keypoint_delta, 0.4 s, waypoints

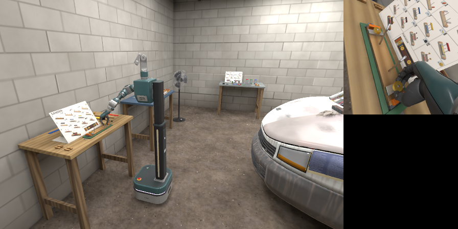R -699 725 1791, 1 100 -1, -92 1 -39, 19, tips 14 29 124, 24 64 125, 7 62 125, -10 40 65, -22 39 58. Base. Camera 768, 0 33 94, 100 0 0

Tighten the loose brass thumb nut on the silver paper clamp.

R501500499485501485514501517t506529487i497485495m499485492r500500496l501501496
